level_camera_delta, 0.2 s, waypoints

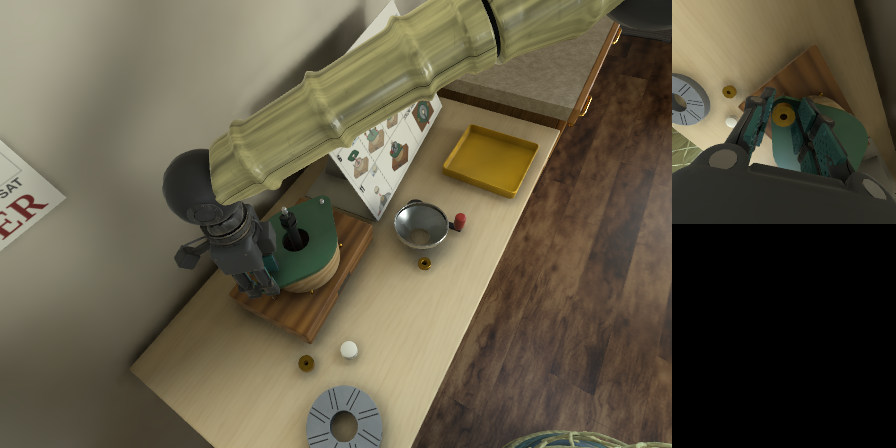R -186 532 274, 1 100 0, -12 0 99, 33. Camera 675, -9 82 57, 99 12 0

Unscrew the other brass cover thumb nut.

R500500499501555500500
